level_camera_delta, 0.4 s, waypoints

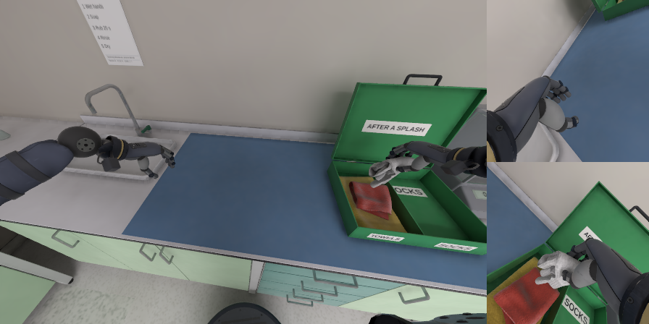R 502 377 386, -6 95 30, -17 -30 94, 13, tips 13 36 123, 22 64 125, 5 65 125, -13 61 122, -28 61 109. L -278 403 393, 10 99 10, -68 14 -72, 45, tips 15 -17 124, 21 -77 125, 4 -77 126, -13 -78 122, -28 -80 109. Base. Head -6 43. Camera 1478, 0 68 73, 100 0 0

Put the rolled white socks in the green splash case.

R612506509498524500487t505516494i499489496m499496498r500499500 L500500500500500500501t500500500i500500500m500500500r500501500l500500500 B500500500
